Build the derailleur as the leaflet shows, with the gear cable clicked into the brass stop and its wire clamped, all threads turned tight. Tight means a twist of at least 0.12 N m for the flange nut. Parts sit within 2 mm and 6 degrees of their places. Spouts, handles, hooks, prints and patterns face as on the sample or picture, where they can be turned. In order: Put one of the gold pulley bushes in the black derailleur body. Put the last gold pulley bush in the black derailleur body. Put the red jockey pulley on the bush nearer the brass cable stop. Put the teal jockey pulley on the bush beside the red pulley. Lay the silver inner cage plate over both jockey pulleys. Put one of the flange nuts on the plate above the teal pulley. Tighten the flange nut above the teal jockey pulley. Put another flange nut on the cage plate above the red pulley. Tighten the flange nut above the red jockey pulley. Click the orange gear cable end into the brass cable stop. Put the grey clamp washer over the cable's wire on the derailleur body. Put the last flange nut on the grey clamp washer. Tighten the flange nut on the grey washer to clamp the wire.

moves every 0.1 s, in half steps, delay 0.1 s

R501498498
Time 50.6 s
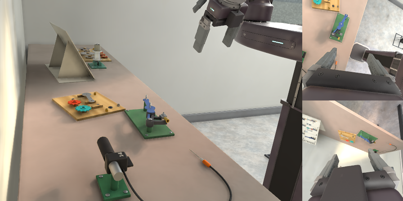C520 R555514549438573471571537440094e595411534 L543529446489590542586487549094e589420429

B505500502
L503498499 B518500507
R498500499 B533501513
B544501516
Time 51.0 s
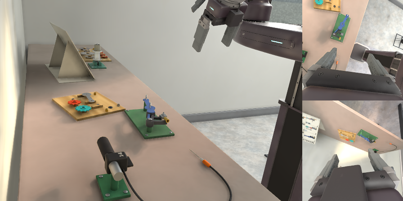C520 R549513546438573470572537442094e588411531 L539528443488590542585488551094e583420426

B544501516
B536501513
B520501508
hold
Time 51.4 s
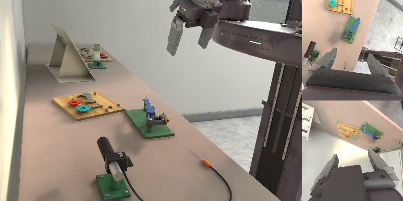C520 R528514536441574468575536445094e572411525 L522530433488590542583486554094e572419420

hold
hold
hold
hold
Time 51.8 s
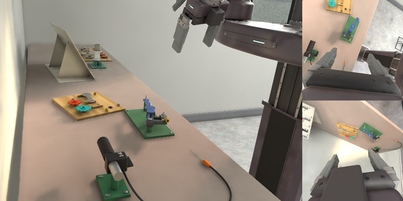C520 R533514538440573467574537444094e572411525 L527528435487590541583488554094e572419420

hold
hold
hold
hold
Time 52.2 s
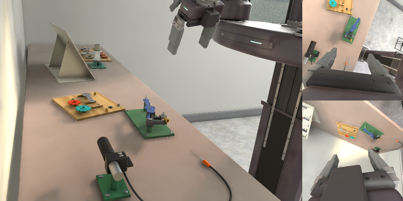C520 R531514537440573468575537445094e572411525 L525529434487590542583487554094e572420420

hold
hold
R500502496501496498500
R501508492504488495500
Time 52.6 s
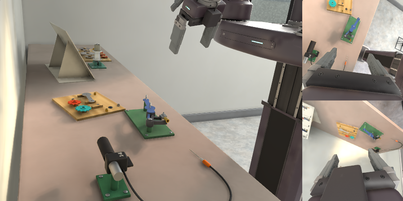C520 R531514537441574467575536445094e572411525 L525529435487590541583487554094e572419420

R504514489507476492500
R506520485512466487500
R507526483517456485500
R506530485521446485500
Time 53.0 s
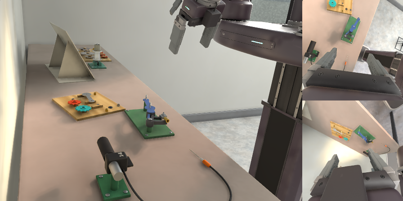C520 R532518535456581461589533468094e570411527 L525529435487590541583487554094e572419420

R503532488526438484500
R494532493531430487500e473506502
R482530497536424491500e470510494 Le502502501
R468528500538420496500e466508493
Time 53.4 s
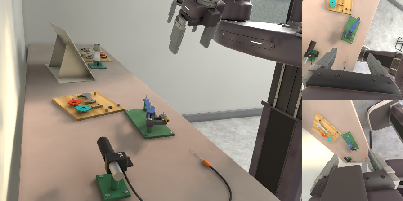C520 R531525534484592465594525521094e564413528 L525529435487590541583487554094e572420420

R452522496540418503500
R436518487539418509500
R424512476537418515500
R415508459533420520500
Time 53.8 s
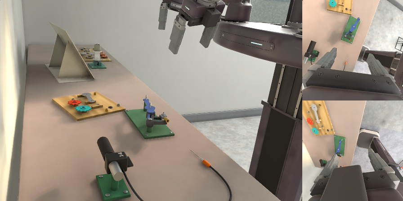C520 R518530532494599487563514577094e555414525 L525529435487590541583487554094e572420420

R416502442528424522500
R419498428521430523500
R430494422514438523500
R445492424511446522500
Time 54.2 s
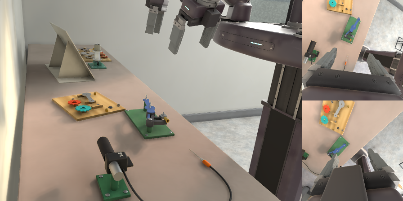C520 R501530518483599498514504599094e548416518 L525529434487590541583487554094e572420420

R459492430508456518500
R473494444503468514500
R485496462500480511500
R496496483500490506500
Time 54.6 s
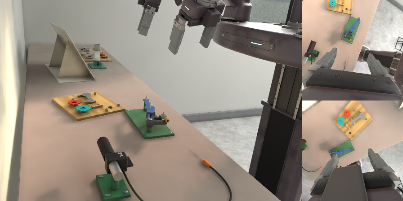C520 R493530507473596497488500599094e547416513 L525529434487590541583487554094e572420420

hold
R502498501
hold
hold
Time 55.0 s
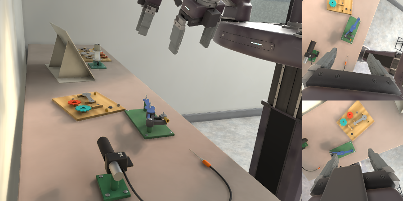C520 R493529506472596496487500599094e547416513 L525529435487590541583487554094e572420420

hold
R504498500
R506496500
hold
hold
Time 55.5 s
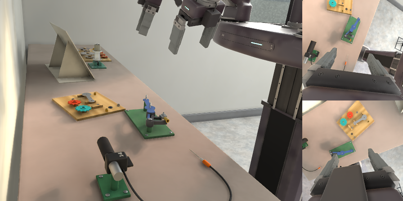C520 R493529506472596496487500599094e548416513 L525529434487590541583487554094e572420420

hold
R502500501 L502500501
R502506501e498508499 L502506501e500508500
R502518501e500522500 L502518501e500520500
R502532501e500536500 L503534499e500534500
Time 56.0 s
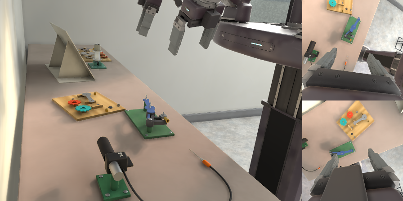C520 R493531506472596496487500599094e547418513 L525531435487590541583487554094e572422420

R503544499e496544499 L503546499e496544499
R503550499e492548499 L502550501e494548498
R502550501e492548499 L502548501e496548499
R502544501e498544499 L502544501e500544500
